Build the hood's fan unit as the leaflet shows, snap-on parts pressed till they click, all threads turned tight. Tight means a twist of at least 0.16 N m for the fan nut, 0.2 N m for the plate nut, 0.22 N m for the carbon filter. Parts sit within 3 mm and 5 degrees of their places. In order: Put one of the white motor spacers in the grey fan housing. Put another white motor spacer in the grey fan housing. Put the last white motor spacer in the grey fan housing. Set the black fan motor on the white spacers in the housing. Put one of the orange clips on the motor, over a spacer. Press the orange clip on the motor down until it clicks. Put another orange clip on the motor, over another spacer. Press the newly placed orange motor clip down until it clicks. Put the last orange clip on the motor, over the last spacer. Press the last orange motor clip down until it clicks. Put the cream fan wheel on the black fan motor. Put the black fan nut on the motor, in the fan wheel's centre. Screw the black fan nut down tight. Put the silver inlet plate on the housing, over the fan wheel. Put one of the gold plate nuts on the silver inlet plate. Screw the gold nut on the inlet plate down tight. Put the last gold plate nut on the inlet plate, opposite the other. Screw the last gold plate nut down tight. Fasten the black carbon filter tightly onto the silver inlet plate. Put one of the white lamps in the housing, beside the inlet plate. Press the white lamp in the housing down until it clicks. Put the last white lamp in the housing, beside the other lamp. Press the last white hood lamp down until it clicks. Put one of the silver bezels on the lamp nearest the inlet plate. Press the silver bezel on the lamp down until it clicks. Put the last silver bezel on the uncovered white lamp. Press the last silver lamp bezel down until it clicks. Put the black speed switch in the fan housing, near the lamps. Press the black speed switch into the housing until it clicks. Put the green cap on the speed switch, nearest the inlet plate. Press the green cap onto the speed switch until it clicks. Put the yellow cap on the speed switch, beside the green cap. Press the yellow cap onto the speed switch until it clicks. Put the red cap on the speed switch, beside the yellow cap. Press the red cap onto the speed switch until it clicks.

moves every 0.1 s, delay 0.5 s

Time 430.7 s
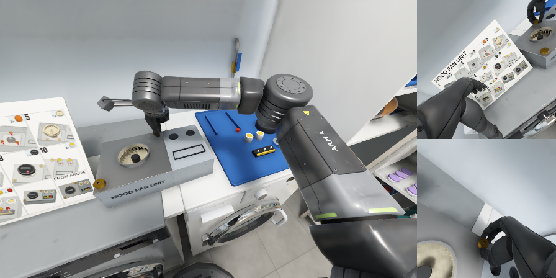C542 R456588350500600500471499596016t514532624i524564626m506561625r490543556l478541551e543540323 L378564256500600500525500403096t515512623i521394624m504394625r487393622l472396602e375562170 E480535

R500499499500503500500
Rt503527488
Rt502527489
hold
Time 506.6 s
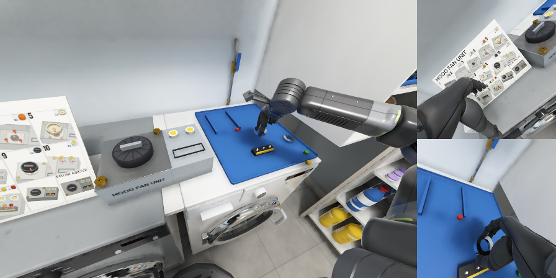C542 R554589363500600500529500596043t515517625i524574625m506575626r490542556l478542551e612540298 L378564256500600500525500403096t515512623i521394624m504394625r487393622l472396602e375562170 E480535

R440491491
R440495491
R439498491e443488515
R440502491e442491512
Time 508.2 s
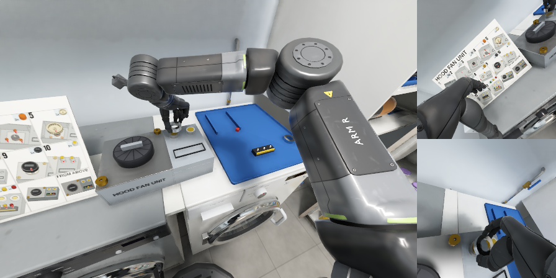C542 R472582352500600500530500596043t515517625i524574625m506575626r490543556l478542551e543525318 L378564256500600500525500403096t515512623i521394624m504394625r487393622l472396602e375562170 E480535

hold
hold
hold
hold
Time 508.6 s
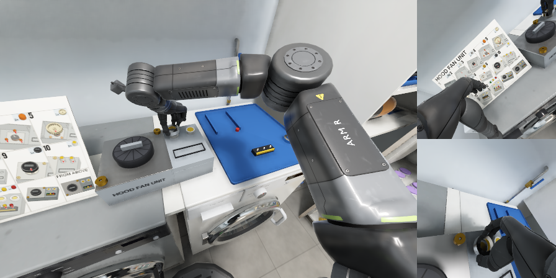C542 R471585351500600500529500596043t515517625i524574625m506575626r490543556l478542551e542526318 L378564256500600500525500403096t515512623i521394624m504394625r487393622l472396602e375562170 E480535

hold
hold
R502498499
hold
hold
R502499500
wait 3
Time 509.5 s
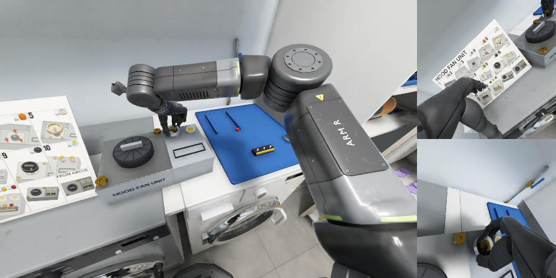C542 R471585351500600500529500596043t515517625i524574625m506575626r490543556l478542551e542526318 L378564256500600500525500403096t515512623i521394624m504394625r487393622l472396602e375562170 E480535

hold
R501499499
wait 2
R501500499
R501502499
R501504499
R502505500
hold
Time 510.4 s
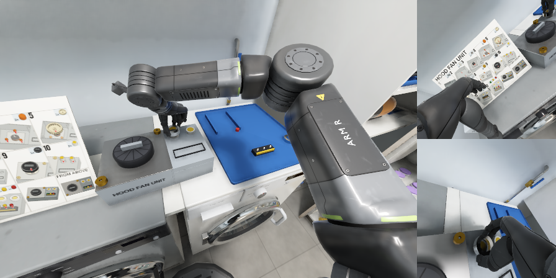C542 R471585351500600500529500596043t515517625i524574625m506575626r490543556l478542551e542526318 L378564256500600500525500403096t515512623i521394624m504394625r487393622l472396602e375562170 E480535

hold
hold
R501499500
R501498500
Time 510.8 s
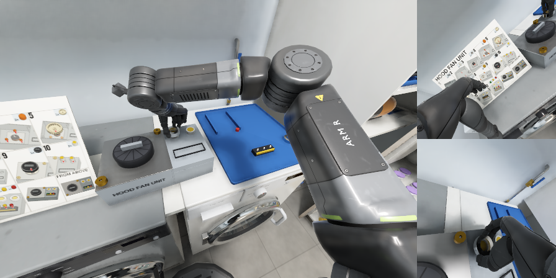C542 R471586351500600500529500596043t515517625i524574625m506575625r490543556l478542551e542527319 L378564256500600500525500403096t515512623i521394624m504394625r487393622l472396602e375562170 E480535

R501498499
hold
R501501499
R501503500
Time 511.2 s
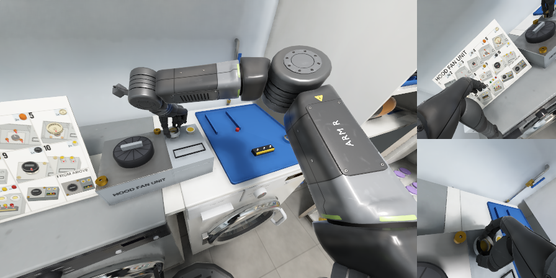C542 R471586351500600500529500596043t515516625i524574625m506575625r490543556l478542551e542527319 L378564256500600500525500403096t515512623i521394624m504394625r487393622l472396602e375562170 E480535

hold
hold
R501502500
hold
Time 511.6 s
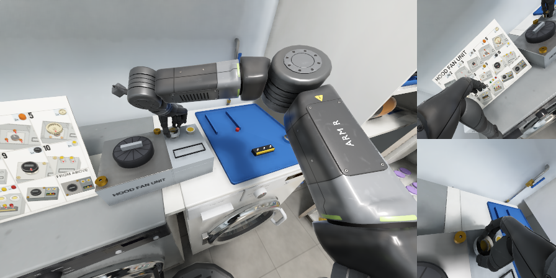C542 R471586351500600500529500596043t515516625i524574625m506575625r490543556l478542551e542527319 L378564256500600500525500403096t515512623i521394624m504394625r487393622l472396602e375562170 E480535

hold
R501499499e498496498
R501497499
R502497500
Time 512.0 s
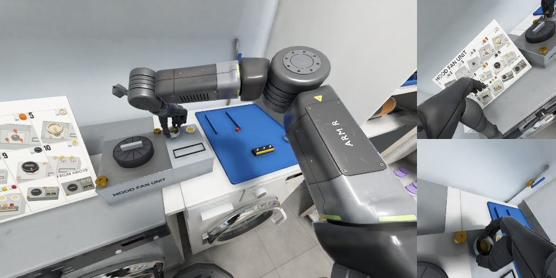C542 R471586351500600500529500596043t515516625i524574625m506575625r490543556l478542551e542527319 L378564256500600500525500403096t515512623i521394624m504394625r487393622l472396602e375562170 E480535

R503498500
R503501500
R502503499
hold
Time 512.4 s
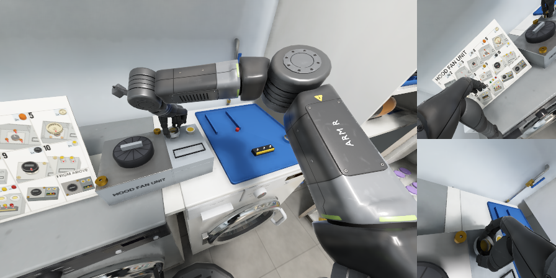C542 R471586351500600500529500596043t515516625i524574625m506575625r490543556l478542551e542526318 L378564256500600500525500403096t515512623i521394624m504394625r487393622l472396602e375562170 E480535

R501501500
hold
hold
hold
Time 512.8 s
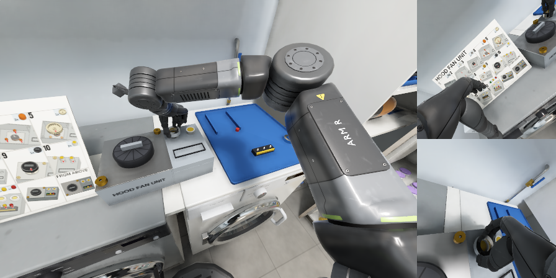C542 R471587351500600500529500596043t515516625i524574625m506575625r490543556l478542551e542526318 L378564256500600500525500403096t515512623i521394624m504394625r487393622l472396602e375562170 E480535

R502502499t501516497i498494499m501493498r500500501
R502505499t501514498i499494499
R502505499t500504500i500498500m500498500r500500499
Rt500499500i501500500m499500500r500500499
Rt500498500i500501500m499501500
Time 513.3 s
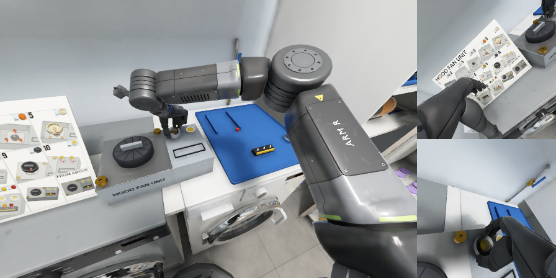C542 R471587351500600500529500596043t515516625i524574625m506575625r490543556l478542551e542527319 L378564256500600500525500403096t515512623i521394624m504394625r487393622l472396602e375562170 E480535

R501500499t500498500i500502500m500502500
Rt500497500i500503500m500503500
Rt500497500i500503500m500503500
Rt500498500i500503500m500503500r500499501l500499501
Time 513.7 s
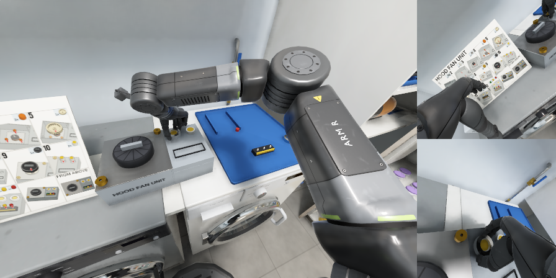C542 R471589351500600500529500596045t515516625i524575625m506576626r490543556l478542551e543528319 L378564256500600500525500403096t515512623i521394624m504394625r487393622l472396602e375562170 E480535

R501498500t500500499r500497503l501498503
R502493499t500501500r500498506l501498506
R502488499t500503500i499497500m500496499r500498509l501499507
R503487498t500509500i499491500m500491499
R502490499t500512500i500488500m500488500r500500504
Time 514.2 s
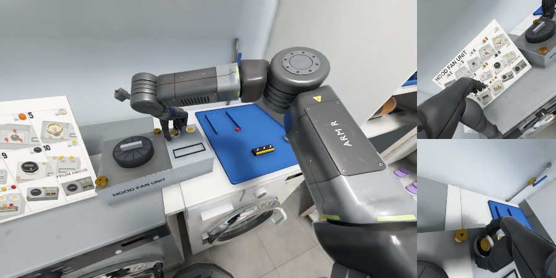C542 R471589351500600500529500596052t515512625i524579625m506580626r490543556l478541551e542528319 L378564256500600500525500403096t515512623i521394624m504394625r487393622l472396602e375562170 E480535

Rt500511500i500495500m500494500l500500501
Rt500503500i500496500m500495500
R501499499i499500500m501500500
Rt500503499i500497499m500497499r500500499l500500499
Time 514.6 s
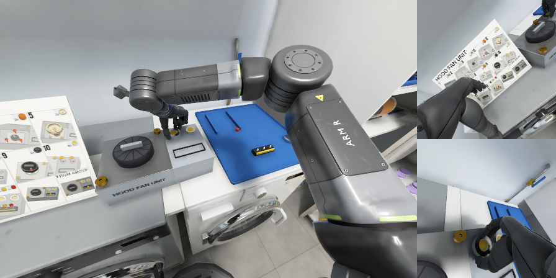C542 R472586351500600500529500596045t515516624i524576625m506576625r490540565l479539559e543526318 L378564256500600500525500403096t515512623i521394624m504394625r487393622l472396602e375562170 E480535

R501500499t500502500i500498500m500498500r499500500l500499500
R501501499t500505499i500498500m500498500r500500499l500500499
R501504499t501511498i499495500m500495499r500500498l500500498
R502506500t500502500i500499500m500499500r500501500l501500500
R502509500t500496501i501501500m500502500r500500501l500500501
